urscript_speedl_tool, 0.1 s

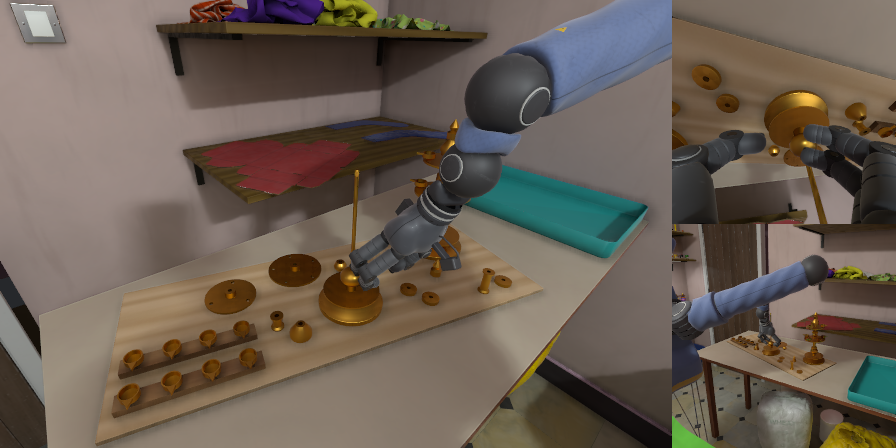R 90 384 498, -34 89 30, -82 -13 -56, 41, tips 0 -32 158, 15 32 160, -15 31 160. Camera 478, 1 49 87, 100 -2 0

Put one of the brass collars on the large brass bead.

speedl(in_tool([0.015, -0.145, 0.018, -0.33, 0.17, -0.80]), a=5)
rq_move(185)
set_thumb([0.000, 0.000, 0.000])
set_index([0.000, 0.000, 0.000])
set_middle([0.000, 0.000, 0.000])
